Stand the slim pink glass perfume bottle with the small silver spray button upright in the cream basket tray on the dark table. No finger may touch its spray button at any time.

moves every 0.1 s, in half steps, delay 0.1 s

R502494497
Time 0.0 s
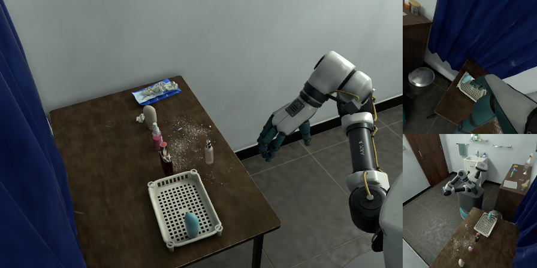C543 R548672419500600500408500462096t515488623i521606624m504606625r487607622l472604602e608680472

R504490498e489504504
R506482499e488496506
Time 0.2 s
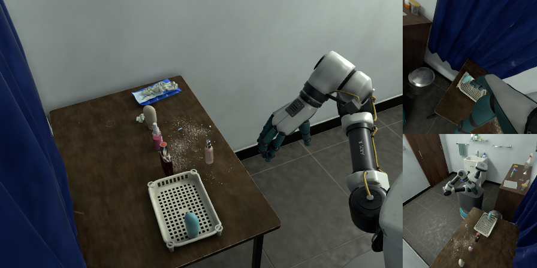C543 R548672419500600500408500462096t515488623i521606624m504606625r487607622l472604602e608680472

R508470499e483488509
R508458499500500503500e472480514
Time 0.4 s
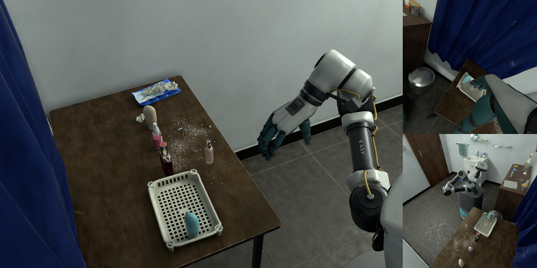C543 R548671420500600500408500462096t515488623i521606624m504606625r487607622l472604602e608679472

R507448498e465470516
R505440496e482452514
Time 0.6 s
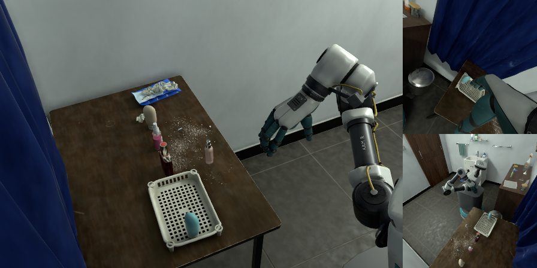C543 R549667420499600500408499462096t515488623i521606624m504606625r487607622l472604602e607677473

R504432495500500500500e516426505
R504432495e519426505
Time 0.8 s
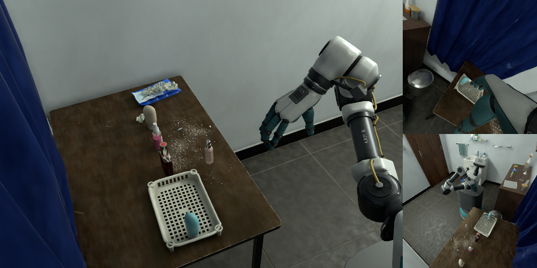C543 R549662420499600500408499462096t515488623i521606624m504606625r487607622l472604602e606673474

R508436496499500502500e501442508
R513436500499500504500e497456510
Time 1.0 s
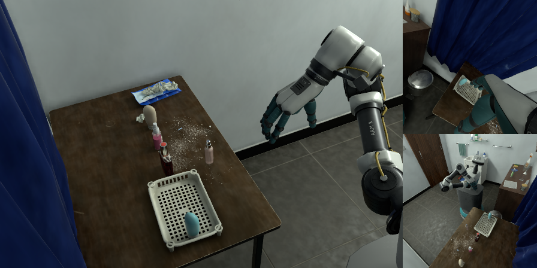C543 R549656420499600500408499462096t515488623i521606624m504606625r487607622l472604602e610664474

R518436503498500506500e492466514
R524430506497500508500e506460512
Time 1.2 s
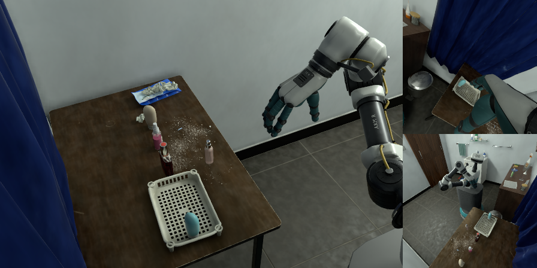C543 R550651420498600499408497462096t515488623i521606624m504606625r487607622l472604602e610659475

R528432504497500508500e504464511
R525432504497500508500e507464510
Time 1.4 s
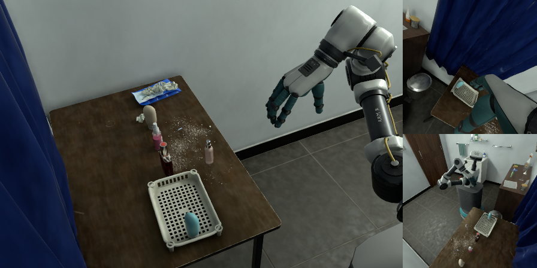C543 R552644421495600498408495462096t515488623i521606624m504606625r487607622l472604602e611655476

R525436504498500506500e499466512
R524432506498500506500e510460510
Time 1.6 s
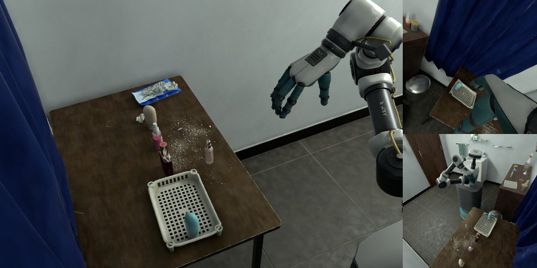C543 R554639422493600497408492462096t515488623i521606624m504606625r487607622l472604602e613651477

R524434506498500506500e503462510
R524432506498500506500e511460509
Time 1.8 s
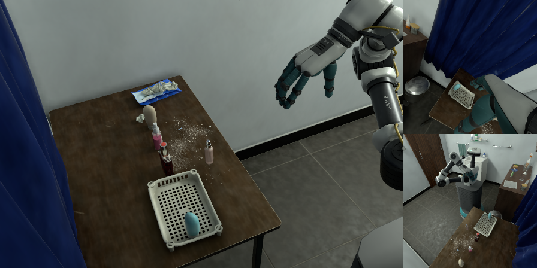C543 R556633423491600496408490462096t515488623i521606624m504606625r487607622l472604602e615647478

R523432503498500506500e511460509
R522432504498500506500e505460509
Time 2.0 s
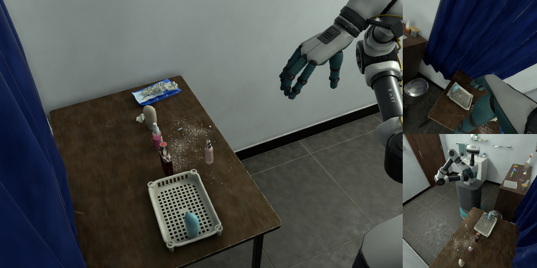C543 R559627424489599495408488462096t515488623i521606624m504606625r487607622l472604602e616643479

R523432503498500506500e508458509
R520436503498500506500e494466511
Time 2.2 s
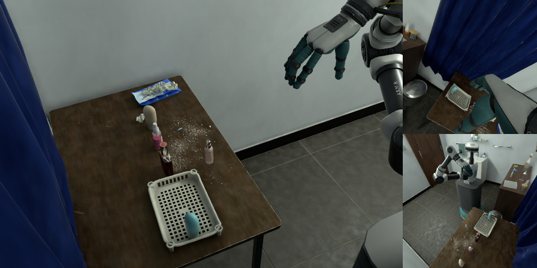C543 R561621425487599495409486462096t515488623i521606624m504606625r487607622l472604602e619638479

R518438503498500506500e498464509
R516440502498500506500e494466508
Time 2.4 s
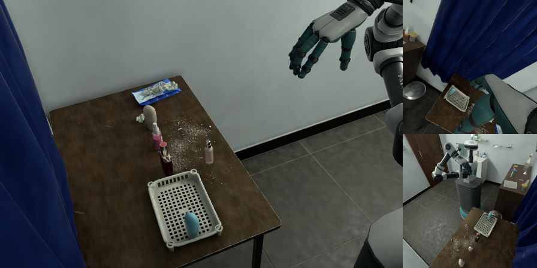C543 R563616425485599494409484462096t515488623i521606624m504606625r487607622l472604602e620634480

R514442501e497464508
R516442499499500504500e491464508
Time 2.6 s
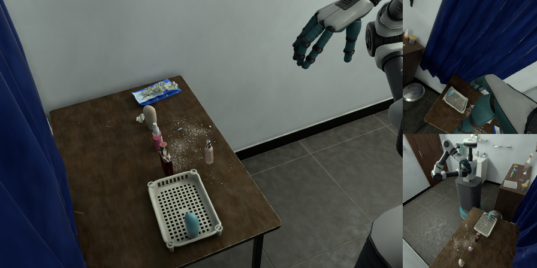C543 R564610426483598493409482462096t515488623i521606624m504606625r487607622l472604602e621631481

R514446498e461476511
R511454499498500503500e336508497
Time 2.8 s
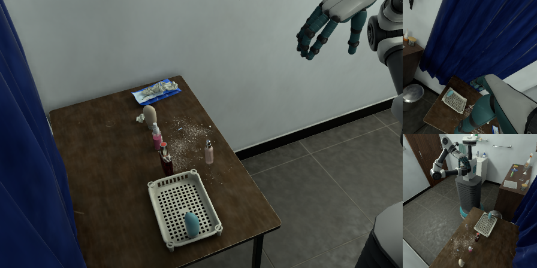C543 R565606427482598493409480462096t515488623i521606624m504606625r487607622l472604602e621627481

R504468498499500502500e336516493
R496482495e387512489
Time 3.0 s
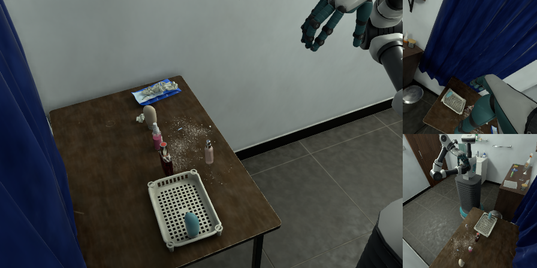C543 R567602427481598492410479463096t515488623i521606624m504606625r487607622l472604602e614626482

hold
hold
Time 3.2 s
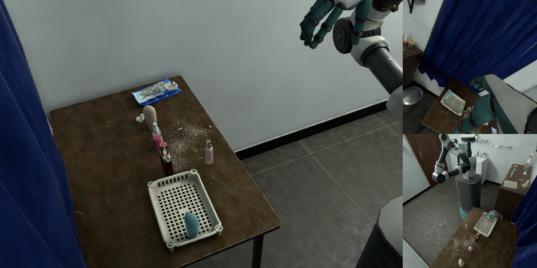C543 R566601427481598492410479463096t515488623i521606624m504606625r487607622l472604602e600627481

hold
hold
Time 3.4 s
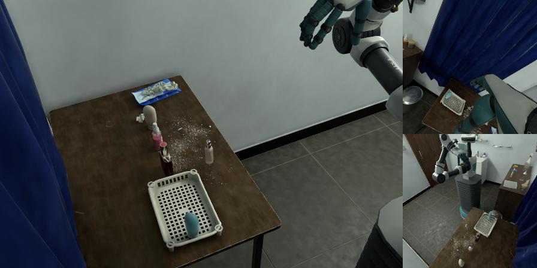C543 R566601427481598492410479463096t515488623i521606624m504606625r487607622l472604602e600628481

hold
R483496492498506496500t500511501i500489501m500488500r500488500l500491504e522492504
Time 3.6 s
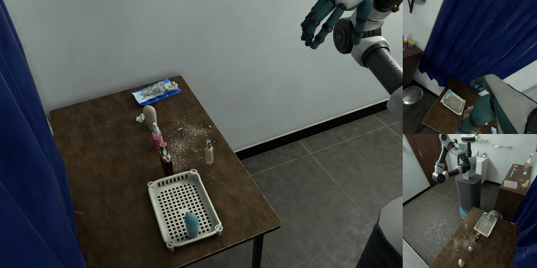C543 R567601427481598492410479463096t515488623i521606624m504606625r487607622l472604602e600628481

R467500487496514492500e528484504
R447506484492522484500t500513501i500487500m500488500r500489500e504482498
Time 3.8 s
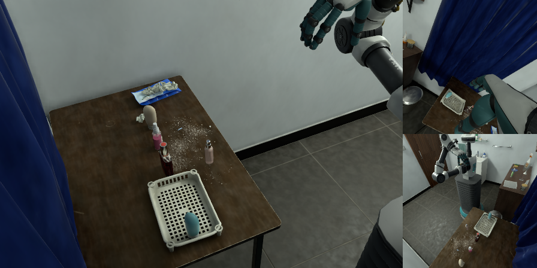C543 R565602427482598492409480465091t515494624i521599626m504600625r488600622l472600605e601627481

R435510483489528481500t500512500i500489500m500488500r500489500l501493503
R421516482487532480500t500505500i500498500m500498500r500494500e447494487
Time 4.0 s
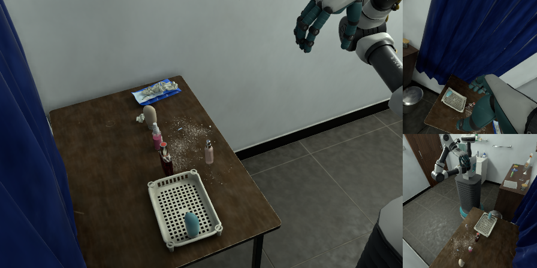C543 R560603426487599490405484472077t515501624i521592625m504593625r488594622l472596606e603625481

R413524481487536480500t501517500i500492501m500495500r500493500l500493503e454494487
R411528482486536482500t500502500i500499500m500499500r500496500l500495501e450502487
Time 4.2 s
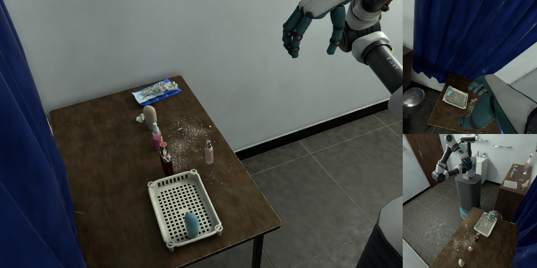C543 R553605425492599487402490483069t515506624i521589626m504590625r488589622l473591608e599625480

R412534483488538483500t501516499i500490500m500494500e461500488
R415538485487538485500t499497500i500499500m500496500e455508486
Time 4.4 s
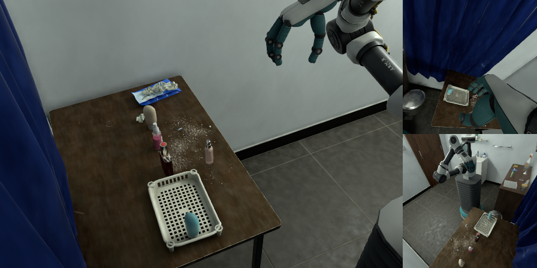C543 R544609423497599483400496495060t516512625i521585626m504588625r488586622l472587609e594624479

R415542485488540486500t500507499i500496499e466506489
R416546488487540487500t499492500i500503500e467510490
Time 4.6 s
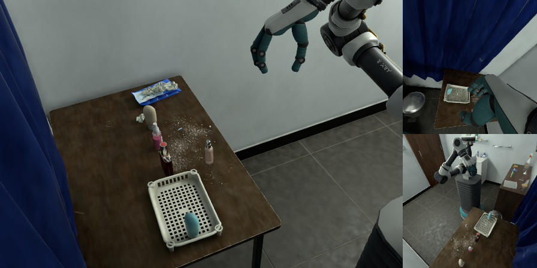C543 R537613422500598479400502508053t515515625i521582626m504585625r488585622l473587609e590625478

R418550492489540489500e469516488
R421556495487542490500e470520490
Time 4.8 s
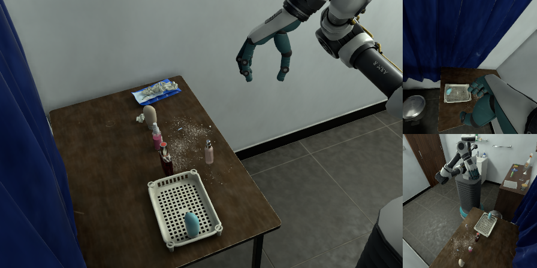C543 R529618422502597475402507521055t515514624i521583625m504584625r488585622l472587609e587625477

R424560497488542493500e465526486
R426564498489542494500e477522490
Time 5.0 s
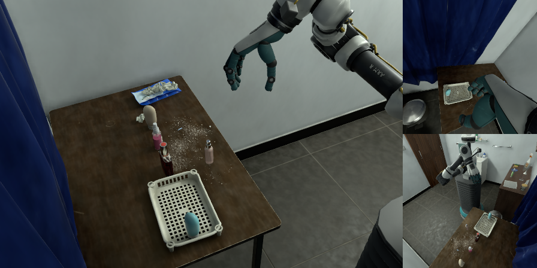C543 R521624422501596471406511533060t515510624i521585626m504584625r488585622l472587609e584627476

R430566502489542494500e475530490
R434570507491544495500e483524492
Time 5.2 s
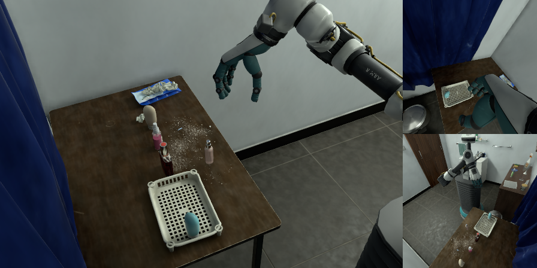C543 R514631422499595467412515545060t515509624i521585626m504584625r488585622l472587609e582630475

R439572511491544495500e482538491
R445576513492544497500e489532494
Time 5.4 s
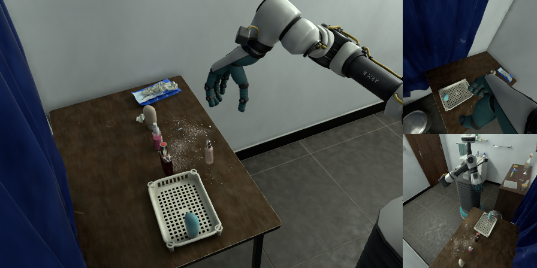C543 R508638423496593465419518556060t515509624i521585626m504584625r488585622l472587609e580632474

R449576517493544500500e488534493
R454580520494544501500e495522496
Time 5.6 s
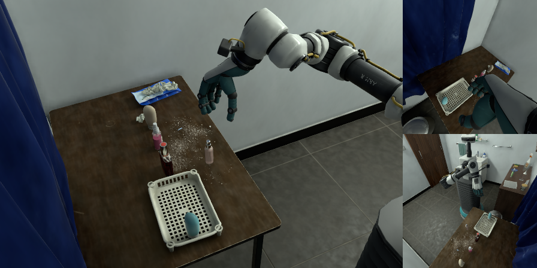C543 R503645425492592463429521567060t515509624i521585626m504584625r488585622l472587609e579635473

R458582525494544501500
R465582529496544502500e499532494
